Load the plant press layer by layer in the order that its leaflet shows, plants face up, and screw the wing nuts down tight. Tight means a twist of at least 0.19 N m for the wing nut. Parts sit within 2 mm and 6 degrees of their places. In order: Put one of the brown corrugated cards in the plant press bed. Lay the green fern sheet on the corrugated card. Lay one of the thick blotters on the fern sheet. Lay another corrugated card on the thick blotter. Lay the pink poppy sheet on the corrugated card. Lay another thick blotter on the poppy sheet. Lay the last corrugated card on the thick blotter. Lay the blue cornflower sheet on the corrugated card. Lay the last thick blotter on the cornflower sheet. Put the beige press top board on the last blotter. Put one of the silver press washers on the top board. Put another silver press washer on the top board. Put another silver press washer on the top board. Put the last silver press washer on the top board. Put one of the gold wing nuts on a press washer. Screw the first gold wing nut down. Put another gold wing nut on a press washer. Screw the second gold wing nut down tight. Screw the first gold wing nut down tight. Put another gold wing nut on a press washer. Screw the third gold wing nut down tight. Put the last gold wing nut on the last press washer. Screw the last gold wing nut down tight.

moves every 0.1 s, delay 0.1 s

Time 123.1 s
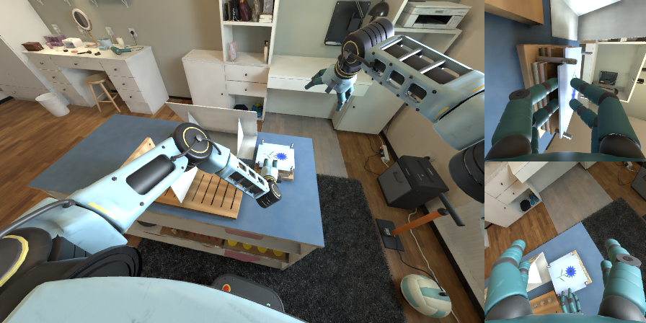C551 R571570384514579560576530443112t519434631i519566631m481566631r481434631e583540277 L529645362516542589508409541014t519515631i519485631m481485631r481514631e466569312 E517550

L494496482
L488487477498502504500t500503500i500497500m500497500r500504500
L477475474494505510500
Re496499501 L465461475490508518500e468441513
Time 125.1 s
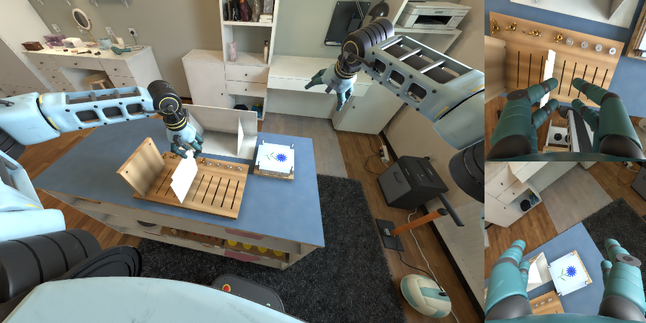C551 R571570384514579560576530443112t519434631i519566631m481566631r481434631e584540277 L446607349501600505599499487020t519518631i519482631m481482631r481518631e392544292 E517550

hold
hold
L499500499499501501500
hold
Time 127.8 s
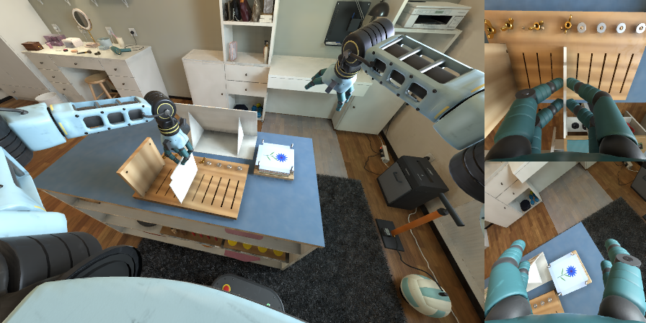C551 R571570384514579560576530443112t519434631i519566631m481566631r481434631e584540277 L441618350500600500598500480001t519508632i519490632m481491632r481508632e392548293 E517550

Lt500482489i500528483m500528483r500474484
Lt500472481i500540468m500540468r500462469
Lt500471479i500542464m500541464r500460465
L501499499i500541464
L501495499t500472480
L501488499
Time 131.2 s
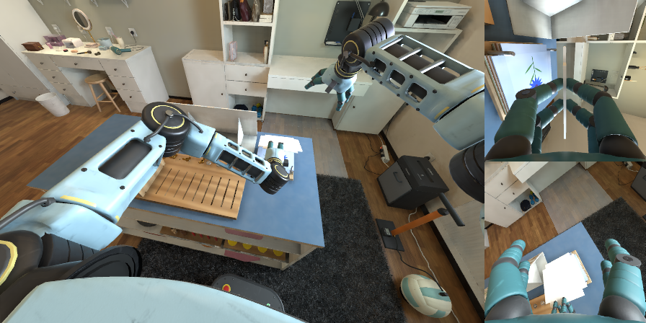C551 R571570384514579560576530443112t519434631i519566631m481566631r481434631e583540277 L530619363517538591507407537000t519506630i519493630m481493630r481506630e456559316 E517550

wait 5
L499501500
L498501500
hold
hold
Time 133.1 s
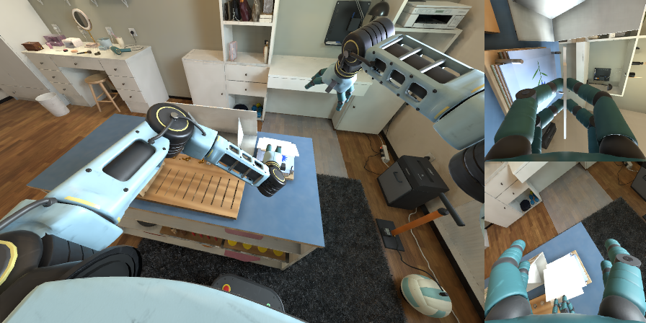C551 R571570384514579560576530443112t519434631i519566631m481566631r481434631e583539277 L529624363517538591514408536000t519506630i519492631m481493630r481507630e458559316 E517550

L501505498t500487494m500522487r500478487
L503504498i500523487r500479487
L502507498t500488494i500522487
L501510499m500521488r500479488e504502499
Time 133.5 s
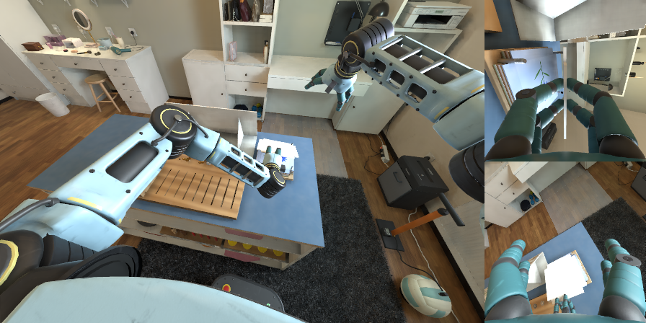C551 R571570384514579560576530443112t519434631i519566631m481566631r481434631e583540277 L530626363517538591514408536000t519507631i519492630m481493630r481507631e459561315 E517550

L498514500500501500500e505500499
L497516500e508498498
L497517499499501500500
L498518498
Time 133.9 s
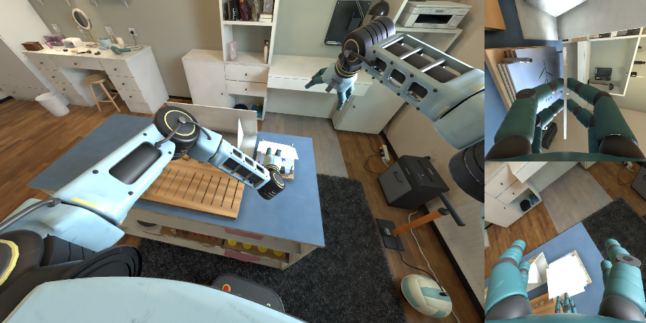C551 R571570384514579560576530443112t519434631i519566631m481566631r481434631e583540277 L529631363518538591514408536000t519507631i519493630m481493630r481507631e461561315 E517550

L498519497498499501500
L499518497498499501500
L499518496498499501500
L499516497498499501500
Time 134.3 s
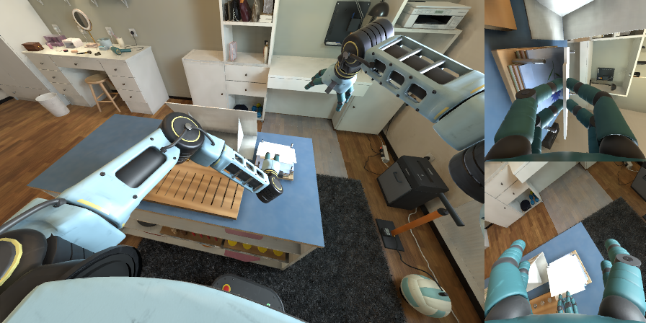C551 R571570384514579560576530443112t519434631i519566631m481566631r481434631e583540277 L529636363517539590515408537000t519506630i519492631m481493631r481507630e463565314 E517550

L499513497
L499510498
L501507498499498500500
L502506497499497500500
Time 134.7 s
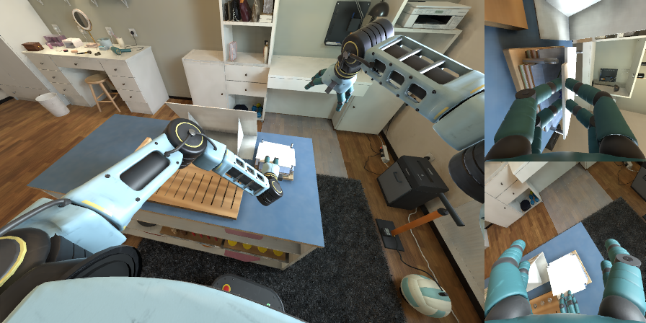C551 R571570384514579560576530443112t519434631i519566631m481566631r481434631e583540277 L529640362516541590515409539000t519506630i519492631m481492631r481507630e463568313 E517550

L502508498498497496500
L501510499498498493500e504502499
L499511500e504499499
L498510500498500496500t499489496m500522487r500480489
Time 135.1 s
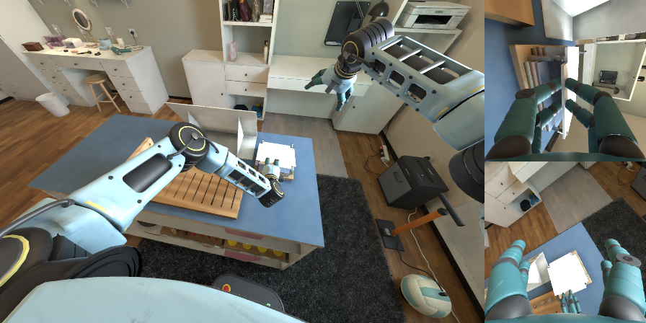C551 R571570384514579560576530443112t519434631i519566631m481566631r481434631e583540277 L530642362515541590509409540000t519506630i519491631m481492631r481506630e465569313 E517550

hold
hold
hold
hold
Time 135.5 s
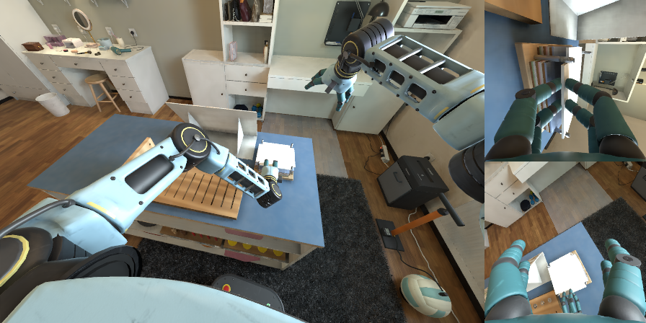C551 R571570384514579560576530443112t519434631i519566631m481566631r481434631e583540277 L529644362516542589507409541000t518506631i519491631m481492631r481506630e465569312 E517550

R495494495499496502500 Lt500494497i500512494m500512494r500490495
R491486491499491503500 Lt500501500i500501500m500501500r500501500
R484473485498483506500 Lt500502500i500498500m500498500r500502500
R479464481498478507500 Lt500504500i500497499m500497499r500504500
R479464481498478507500 L499501496t500507500i500494499m500495499r500507500
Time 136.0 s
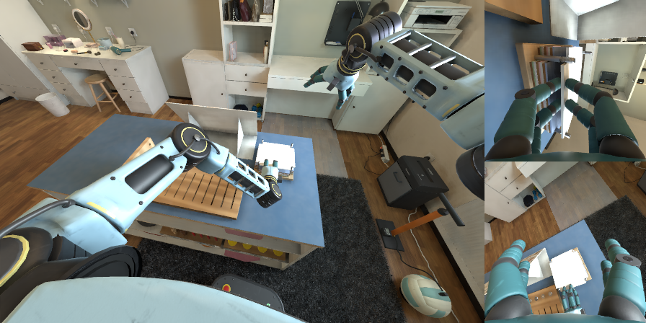C551 R567564380501580560582533454112t519434631i519566631m481566631r481434631e586538275 L529644362516542589507409542004t518508630i519488631m481488632r481508630e465569312 E517550

R482470484498482506500 L498500491t500507500m500495499r500507500
R488482490499488504500 L496498485i500497500m500497500r500505501
L492493480500501502500t500507500i500495500m500494500r500507501
L483482477497503506500t500511501i500490500m500489500r500512501e486472509
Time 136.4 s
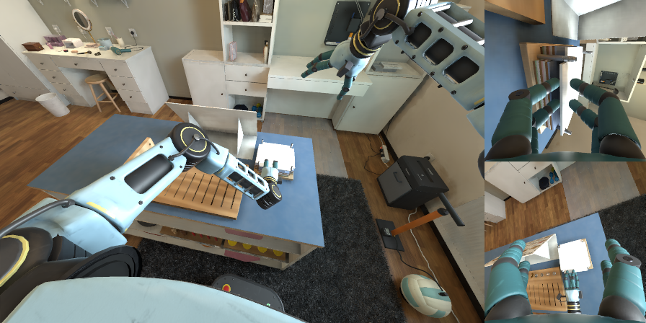C551 R562556377488581558587537467112t519434631i519566631m481566631r481434631e587536274 L528644358517543589508409542017t518516631i519483631m481483631r481515631e464568313 E517550

L471470477494505511500m500491500e476457512
Re496498501 L455462484491508517500t500506500m500494500e460440513
L441459492488511522500
L431460499486514525500e425436502
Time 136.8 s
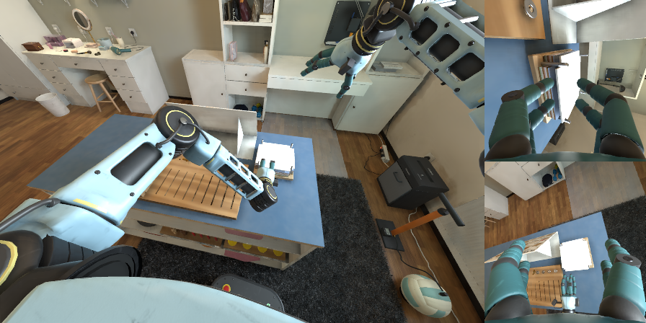C551 R562556377487581558587537468112t519434631i519566631m481566631r481434631e587536274 L519635352516550585521414547035t518526631i519475631m481475631r481525631e453553317 E517550

L425461502485515526500e408450492
L424462503484517526500e395470481
L424463503484519525500e391486469
L424463504484520523500e396500458
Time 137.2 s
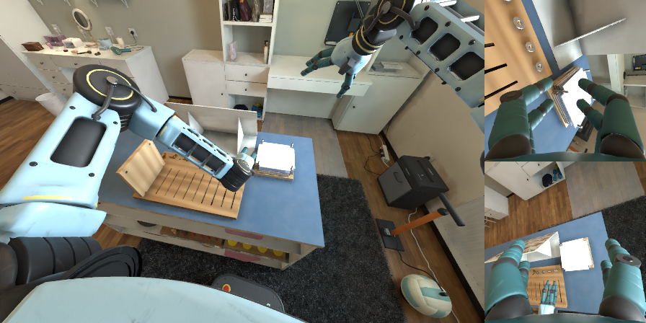C551 R562555377487581558587537468112t519434631i519566631m481566631r481434631e587535274 L496622353513568572552433553036t518526631i519474631m481474631r481526631e423540312 E517550

L424463504484521522500e404510449
R500501497 L424464505484522520500e419518445
L423464505483524519500e435517445
L424464505483525518500
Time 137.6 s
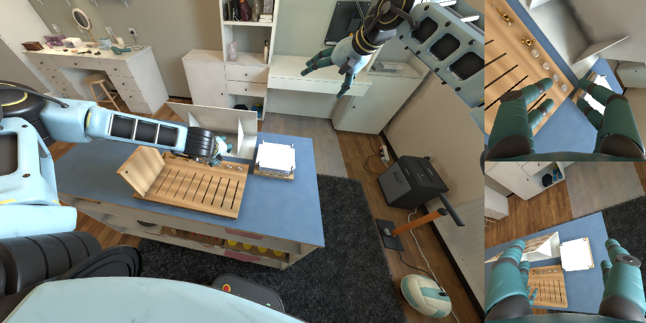C551 R562555377487581558587537467112t519434631i519566631m481566631r481434631e588536274 L468609354510584554580461546036t518526631i519474631m481474631r481526631e395544296 E517550

L424464504482525517500
L425464504482526516500
L424464504482526514500
L424465504481527513500
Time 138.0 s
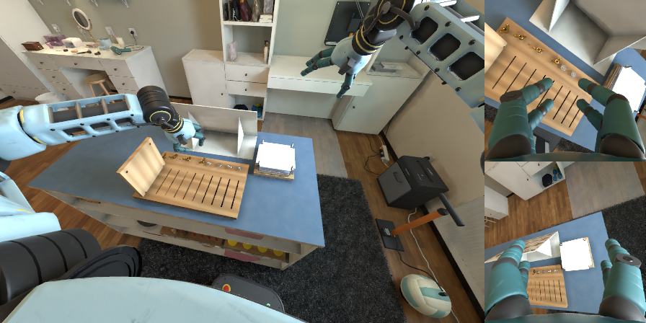C551 R562555377487581558587537467112t519434631i519566631m481566631r481434631e588536274 L447599356507593537594482529036t518526631i519474631m481474631r481526631e385548283 E517550

L423465503481527511500
L423468501482526510500
L423470498484524508500
L423475494485521506500
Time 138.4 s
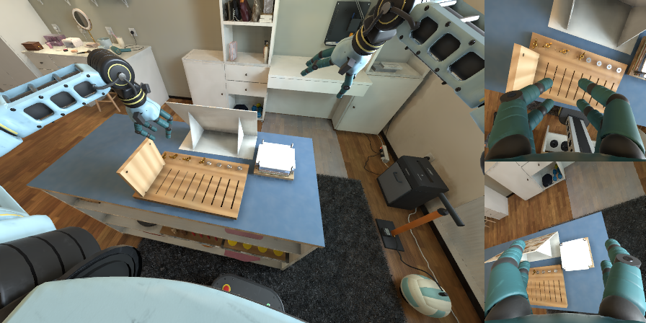C551 R562555377487581558587537467112t519434631i519566631m481566631r481434631e588536274 L419587356503599514600497499036t518526631i519474631m481474631r481526631e384549280 E517550

L427480491487518505500
L440486491490514504500
L457491492493510503500
L475495495
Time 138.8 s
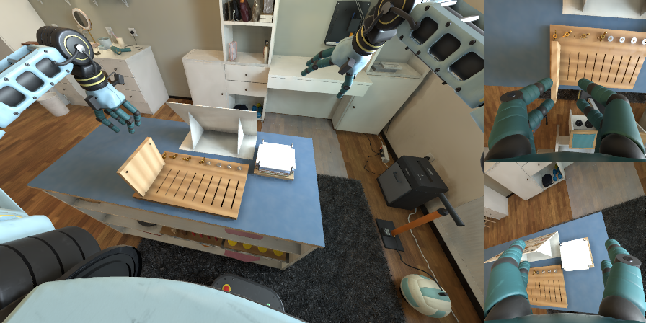C551 R562555377487581558587537467112t519434631i519566631m481566631r481434631e588536274 L400582354501600503598499483036t518526631i519474631m481474631r481526631e383549280 E517550

hold
hold
hold
L500500498
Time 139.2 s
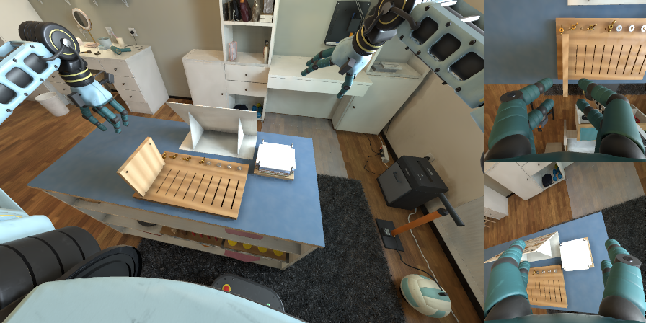C551 R562555377487581558587537467112t519434631i519566631m481566631r481434631e588536274 L395581353500600500598500480036t518526631i519474631m481474631r481526631e383548280 E517550

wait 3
L502500498
hold
hold
L501500498
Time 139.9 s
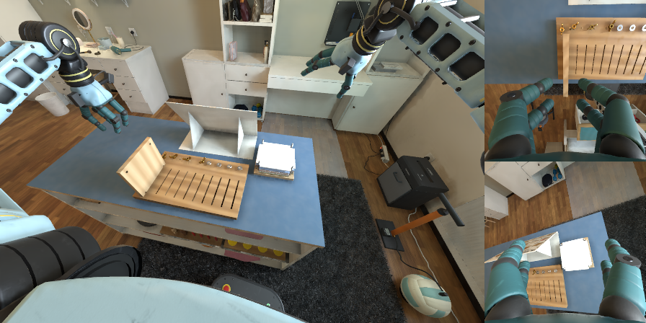C551 R562555377487581558587537467112t519434631i519566631m481566631r481434631e588536274 L395581353500600500598500480036t518526631i519474631m481474631r481526631e383548280 E517550

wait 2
R501503498 L501502498
R501508498e496507502 L501507498e501502502
R501517498e496515502 L501516498e501511502
R501526498e497524502 L501525498e501520502
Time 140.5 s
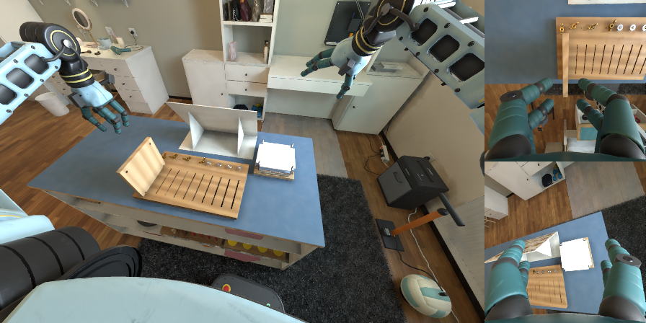C551 R562556377487581558587537467112t519434631i519566631m481566631r481434631e588535274 L395582353500600500598500480036t518526631i519474631m481474631r481526631e383547280 E517550

R501533498e498528501 L501532499e501525501
R500533498e498529501 L500533499e501527502
R501532498e498528501 L500532499e501527502
R501529497e497526501 L500528498e501525502
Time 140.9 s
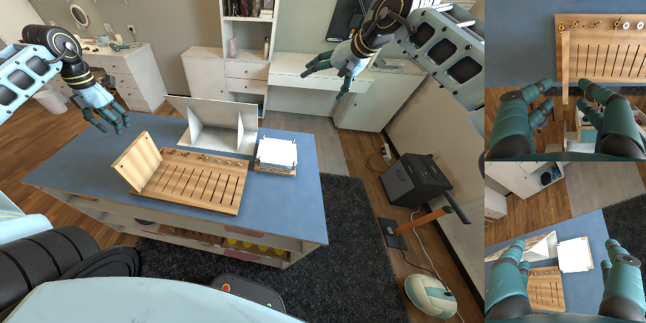C551 R562557377487581558587537467112t519434631i519566631m481566631r481434631e588536274 L395583353500600500598500480036t518526631i519474631m481474631r481526631e383547279 E517550

R501529497e497526501 L501528498e501525502
R501529498e496527502 L501528498e502526502
R500528498e495527502 L501527498e502526503
R500522498e493524502 L501522499e502525504
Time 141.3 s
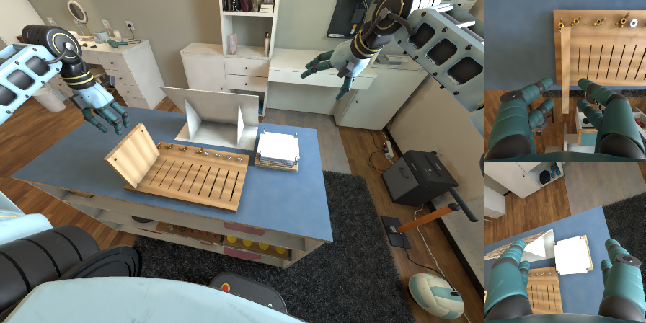C551 R562557377487581558587537467112t519434631i519566631m481566631r481434631e588535274 L395583353500600500598500480036t518526631i519474631m481474631r481526631e383547279 E517550

R500514498e493516502 L501514499
hold
L501502498
hold
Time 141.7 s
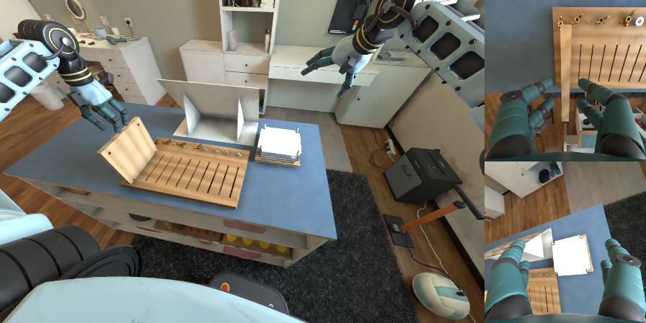C551 R562555377487581558587537467112t519434631i519566631m481566631r481434631e588536274 L395581353500600500598500480036t518526631i519474631m481474631r481526631e383548280 E517550

hold
hold
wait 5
L500503499
L501507499
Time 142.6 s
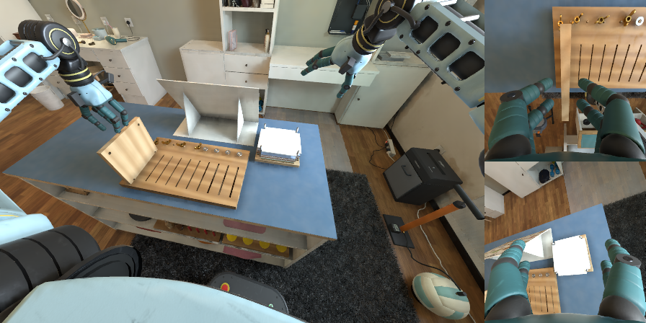C551 R562555377487581558587537467112t519434631i519566631m481566631r481434631e588536274 L395581353500600500598500480036t518526631i519474631m481474631r481526631e383548280 E517550

L501514499
L501520499t500495500i500505500m500505500r500495500
L501524499
L501525499m500505500r500495500
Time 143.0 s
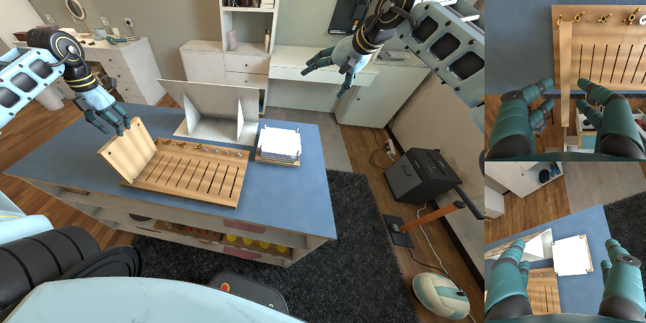C551 R562555377487581558587537467112t519434631i519566631m481566631r481434631e588536274 L395588353500600500598500480028t518522631i519478631m481478631r481522631e383549279 E517550

L501521499t500496500i500505500m500505500r500495500
L501515499t500496500i500505500m500505500r500495500
L500508498t500496500m500505500r500495500
Lt500496500i500505500m500505500r500495500
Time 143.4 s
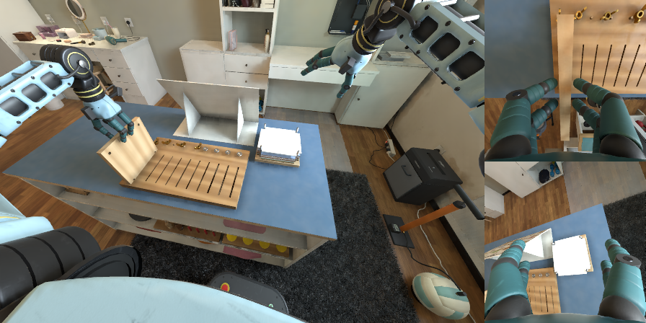C551 R562555377487581558587537467112t519434631i519566631m481566631r481434631e588536274 L395592353500600500598500480019t518517631i519483631m481483631r481517631e382551278 E517550

Lt500496500i500505500m500505500r500495500
Lt500496500m500505500r500495500
Lt500498500i500499500m500501500r500499500
Lt500489495i500518492m500518492r500481491
L501498499t500478488i500534479m500534478r500465478
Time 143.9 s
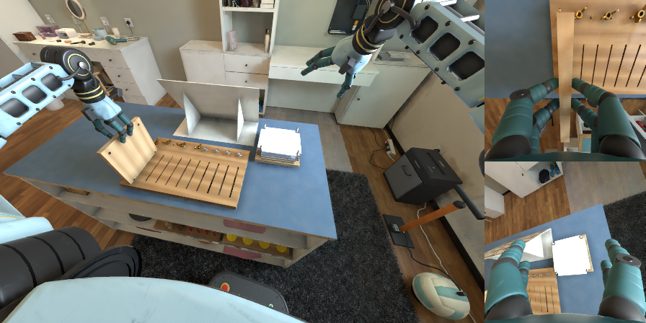C551 R562555377487581558587537467112t519434631i519566631m481566631r481434631e588536274 L395592353500600500598500480011t518513630i519486631m481487631r481513631e382551278 E517550

L501493499t500471481i500543466m500544465r500456465
L503482499t500472482i500542467r500458466
L505469499501499500500t500473483m500542466
L515459499504496499500r500458467
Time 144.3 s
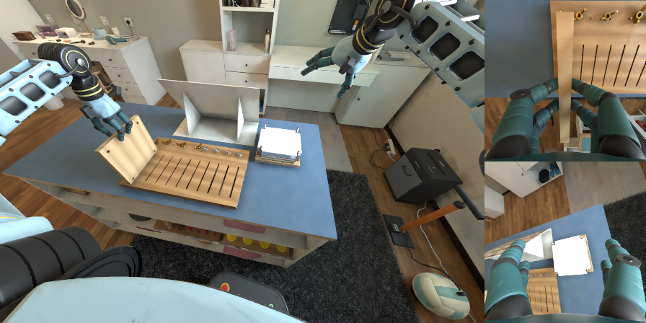C551 R562555377487581558587537467112t519434631i519566631m481566631r481434631e588536274 L396588353500600500598500480009t518512629i519487630m481487631r481512630e383550279 E517550

L529454499508492498500
L545452500511487497500
L558452501514483495500
L566452501516481493500e506482506
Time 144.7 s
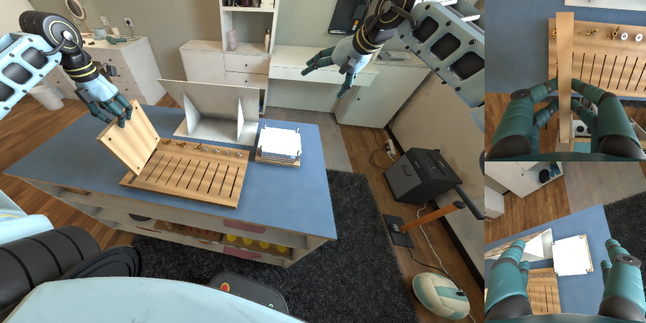C551 R562555377487581558587537467112t519434631i519566631m481566631r481434631e588536274 L410572354502599513600499494009t518512629i519487630m481487631r481512631e384547280 E517550

L570453501518480492500e507478506
L571459499519480490500e508479507
L572468496519479489500
L574482492520478486500
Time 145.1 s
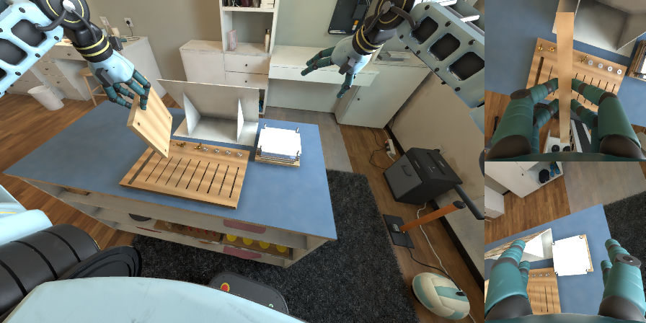C551 R562555377487581558587537467112t519434631i519566631m481566631r481434631e588536274 L430560355505595531599490513009t518512629i519487630m481487631r481512630e385541282 E517550

L576497488521477484500
L577510484522477481500
L578520481523477479500
L579525479523478477500e511490514
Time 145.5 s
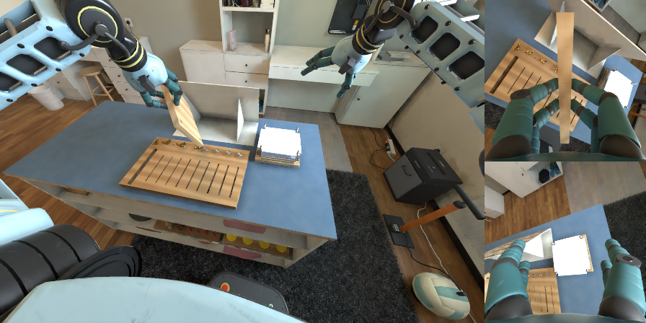C551 R562555377487581558587537467112t519434631i519566631m481566631r481434631e587536274 L454561353509583555589468533009t518512629i519487630m481487631r481512630e387540284 E517550

L579528477523479475500e521483523
L580529477522481474500e534475533
L580530477522483472500
L580530478522485471500
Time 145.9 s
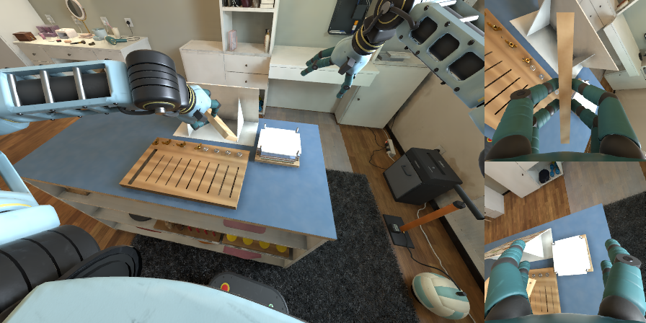C551 R562555377487581558587537467112t519434631i519566631m481566631r481434631e588536274 L478569347512564576567438541009t518512629i519487630m481487630r481512631e396533293 E517550

L580530478522487470500
L581530478522489468500e601502553
L581530477522490467500e613511544
L579530481521492467500e617511527
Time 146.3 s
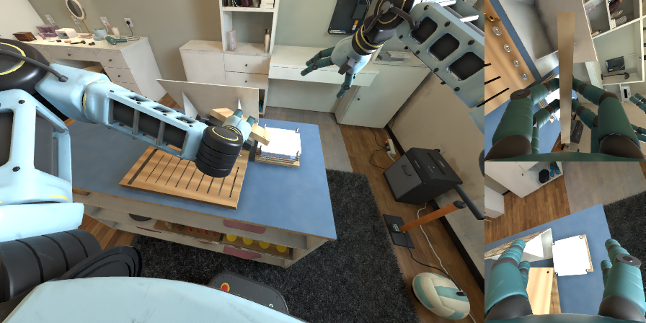C551 R562555377487581558587537467112t519434631i519566631m481566631r481434631e587536274 L507579341516536592533410529009t518512630i519487630m481488630r481513631e426532311 E517550

L575530487520494470500e615509509
L566530501517497475500e600505494
L555530519513499481500e580502486
L543529538509500487500e556503486
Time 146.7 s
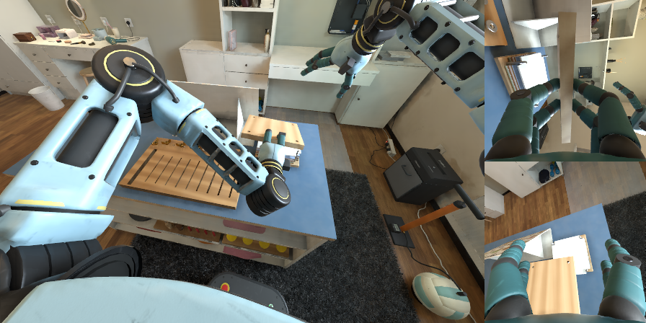C551 R562555377487581558587537467112t519434631i519566631m481566631r481434631e587536274 L525588342518516597508401515009t518513630i519488630m481488630r481513631e459535313 E517550

L532527553e534510492
L523523554e517515498
L515517546e508515501
L508511530i500540469m500541468r500457465e504511501
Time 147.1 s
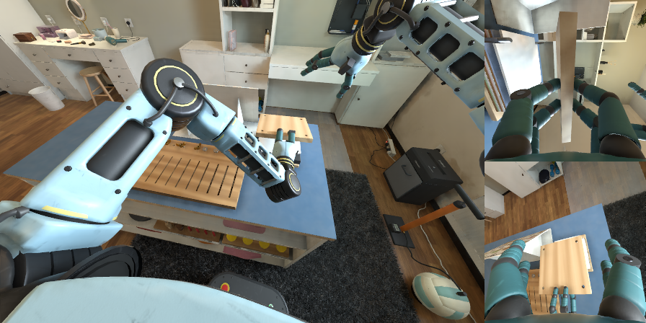C551 R562556377487581558587537467112t519434631i519566631m481566631r481434631e587536274 L535596358519511598502401511009t518513630i519488629m481488630r481513631e469539311 E517550

L503505515
hold
L499500502
hold
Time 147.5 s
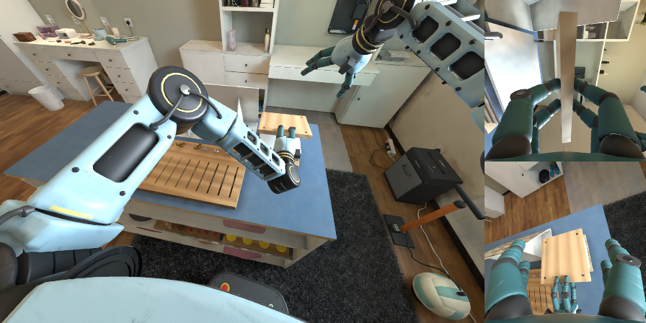C551 R562555377487581558587537467112t519434631i519566631m481566631r481434631e587536274 L536597362519511597502401511009t518513630i519488629m481488630r481513631e469540311 E517550

hold
L499500499
L499500499502500499500
hold
hold
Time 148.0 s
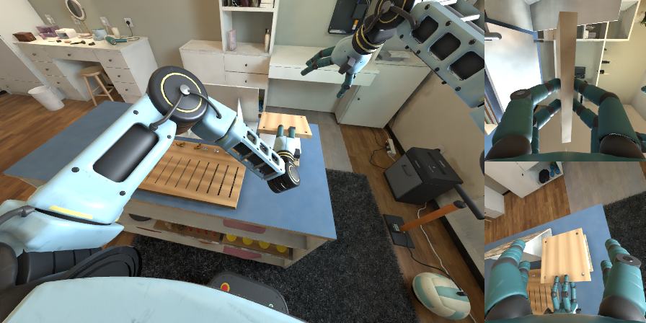C551 R562555377487581558587537467112t519434631i519566631m481566631r481434631e587536274 L536597362519511598502401511009t518513630i519488629m481488630r481513631e469541311 E517550

hold
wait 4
L498499499
hold
hold
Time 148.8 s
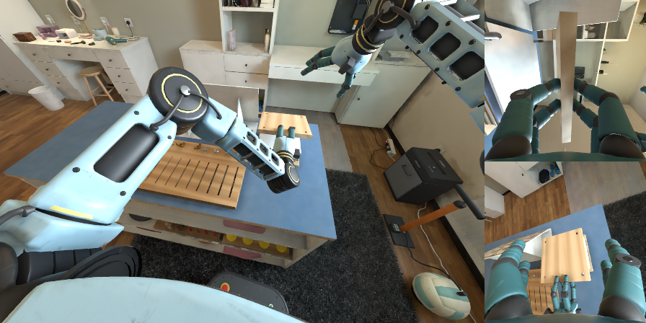C551 R562555377487581558587537467112t519434631i519566631m481566631r481434631e587536274 L536597362519511598502401511009t518513630i519488629m481488630r481513631e469540311 E517550

L499500499
hold
R499501497t500506500i500494500m500494500r500506500 Li500540470r500457463
R499503493501498499500t500512500i500488500m500488500r500512500 L499497499
R500507486502494499500t500512500i500488500m500489500r500511500 L499492499
R500513474505488498500t500511500i500489500m500489500r500511500 L499485499
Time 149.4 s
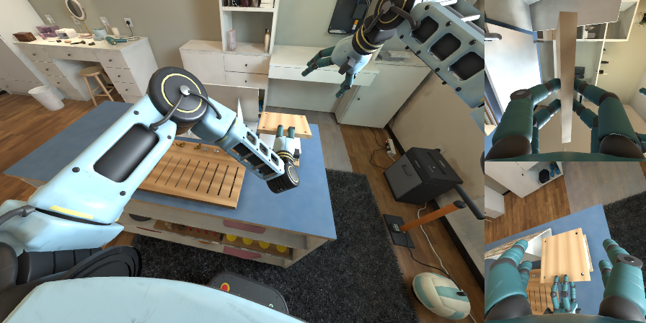C551 R562556376487580558587537468099t519443631i519558632m481558632r481442632e589536273 L536597362519511598502401511009t518513630i519488629m481488630r481513631e469540311 E517550

R501519463508483498500t500511500i500489500m500489500r500511500 L500478499
R501524453510479498500t500511500i500489500m500489500r500511500 L500473499
R501526449511477497500t500511500i500489500m500489500r500511500 L500469498502500500500
R500527446512476497500t500511500i500489500m500490500r500510500 L499468499
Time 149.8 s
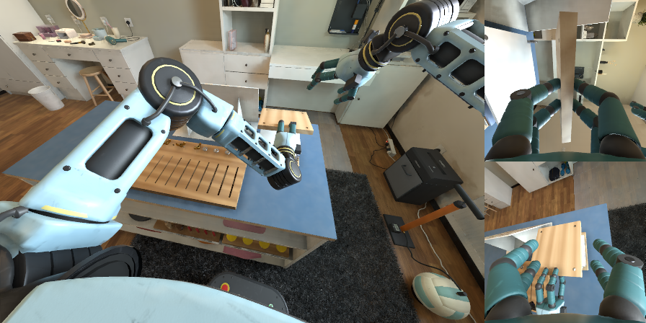C551 R562562363477575562593536491069t519458631i519544632m481544632r481456632e606543261 L536589362519511598502401511009t518513630i519488629m481488630r481513631e466535311 E517550

R500528446512476496500t500511500i500489500m500489500r500511500 L499468499e492478495
R499528446513476496500t500512500i500489500m500489500r500511500 L499469499e492479495
R499528447514476496500t500512500i500488500m500489500r500511500 L499471499e493479494
R498530451514478496500t500513499i500488499m500488499r500512499 L499477499e493485496
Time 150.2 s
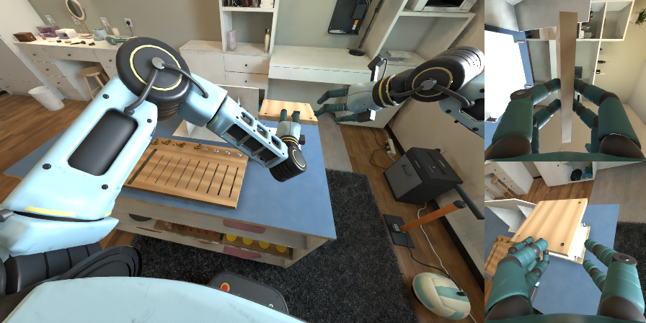C551 R562570349465567565593532517045t519471632i519532632m481533632r481467632e619551245 L536580362519510598502401510009t518513630i519488629m481488630r481513631e463529309 E517550

R496532457514479496500t500506499i500487499m500487499r500513499 L499483500
R491537469513482497500t500505500i500494500m500494500r500506500
R487541481512484497500i500495500m500495500r500505500 L498496500
R482547493511487497500t500503500i500495499m500495499r500505499
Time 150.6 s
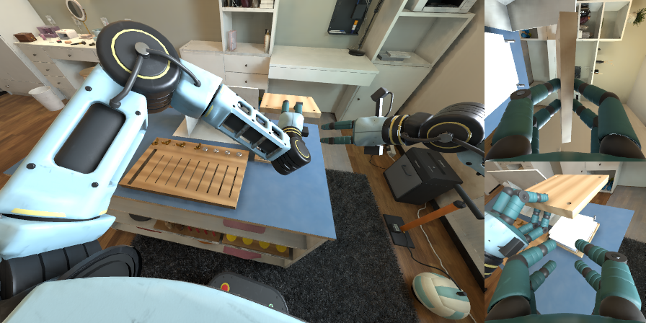C551 R561580336453559566588523542024t519481631i519521631m481522631r481478631e623558232 L536575363519510598502401510009t518513630i519488629m481488630r481513631e462527309 E517550

R479550502510488498500t500512495i500482493m500482493r500518493
R477552506510490498500t500501500i500499500m500498500r500502500
R476552509510490498500t500497501
R475549511510491498500e490520521
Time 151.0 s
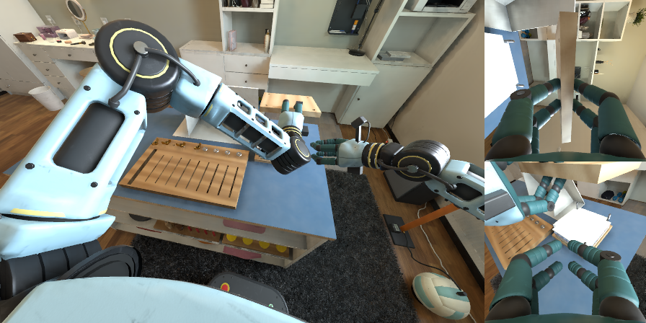C551 R555596337446552566582516555010t519486630i519512629m481513629r481487629e622564234 L536575363519510598502401510009t518513630i519488629m481488630r481513631e462527309 E517550

R472544514511491497500 Li500539471
R468536518511491497500
R467528521511491497500
R471519520509493498500
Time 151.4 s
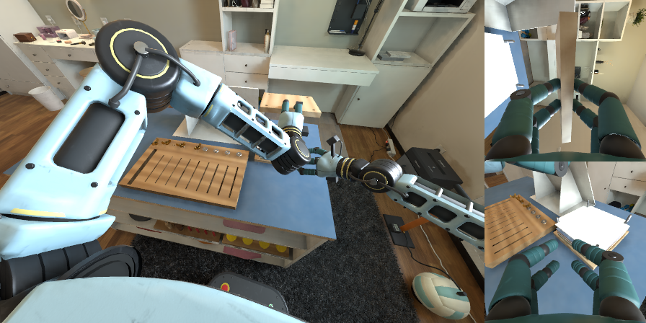C551 R544610342439546565575505566019t519482631i519518631m481517631r481483631e617571243 L536575362519510598502401510009t518513630i519488629m481488630r481513631e462527309 E517550

R477512515507495499500 L499499499
R486506509505497499500
hold
Lt500472484r500456462
